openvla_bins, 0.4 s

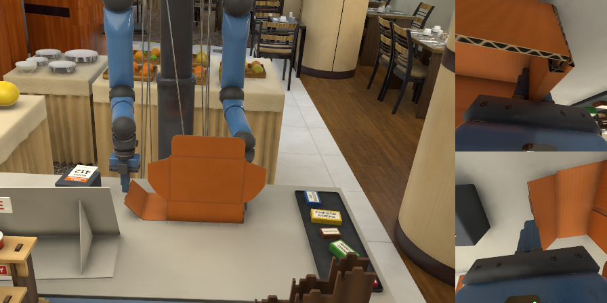R -348 123 1510, -8 90 44, 100 6 5, 0. L 48 190 1534, -4 100 2, 100 4 5, 14. Base. Camera 1643, 6 -90 -44

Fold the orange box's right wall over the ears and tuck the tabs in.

134 123 125 122 128 128 0 128 128 128 128 128 128 30 128 128 128
